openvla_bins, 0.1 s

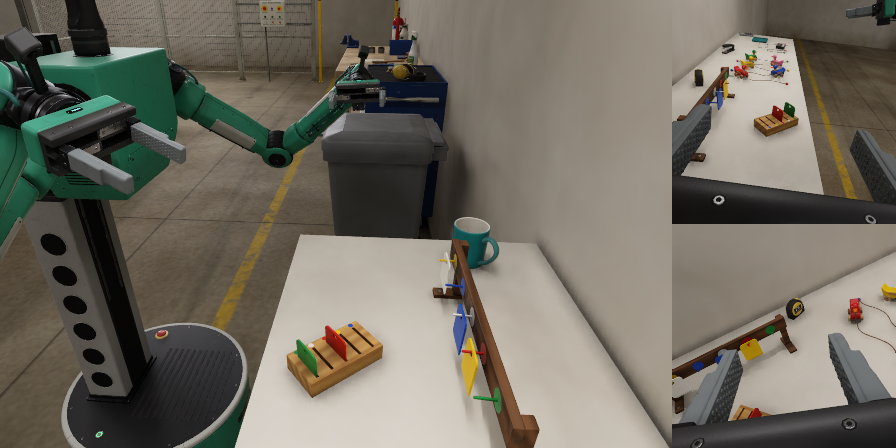R -206 -65 473, 88 42 -22, -43 51 -75, 68. L 49 -292 1029, -9 53 -84, -99 1 11, 110. Camera 550, 0 -88 -47

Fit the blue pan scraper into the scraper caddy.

144 128 129 133 138 119 154 128 128 128 128 128 128 255
